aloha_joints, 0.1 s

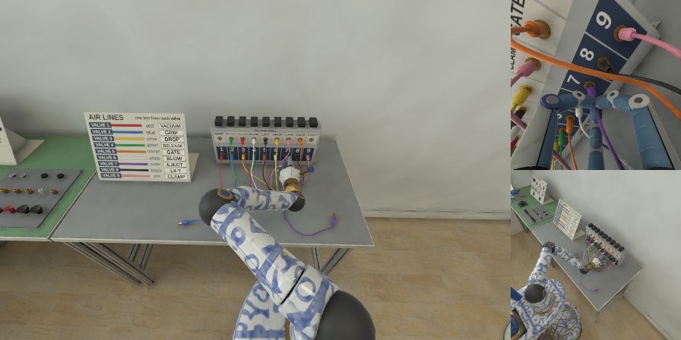R joints -51 84 -56 117 13 -63 -120, 679 6 912, 98 -2 -21, -21 1 -98, 0, tips 0 -7 134, 6 3 133, -8 5 133. Torso joints 570. Base. Head 0 48. Camera 19 151 1593, 67 0 -74, 0 -100 0
[-0.892, 1.460, -0.981, 2.037, 0.223, -1.097, -2.100, 0.00, 0.000, -0.007, 0.134, 0.006, 0.003, 0.133, -0.008, 0.005, 0.133, 0.570, 0.000, 0.000, 0.000, 0.000, 0.836]

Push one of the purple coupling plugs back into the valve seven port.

[-0.889, 1.461, -0.982, 2.033, 0.223, -1.094, -2.101, 0.20, 0.000, 0.018, 0.110, -0.022, -0.012, 0.099, 0.021, -0.013, 0.099, 0.570, 0.000, 0.000, 0.000, 0.000, 0.836]
